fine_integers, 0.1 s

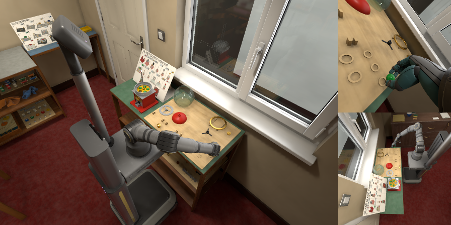R 404 -285 858, 0 0 -100, 94 35 0, 17, tips 13 23 105, 20 52 105, 5 53 105. Base. Camera -232 -569 1920, 46 49 -74, 73 -68 0
40396,-28518,85762,17950,25761,-47,1663,1265,2333,10459,1998,5215,10509,510,5298,10484,0,0,0

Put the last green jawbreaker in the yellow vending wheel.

42141,-27495,87242,17836,25836,-37,165,1339,3200,10263,1919,4754,10364,505,4949,10340,1,-5,0
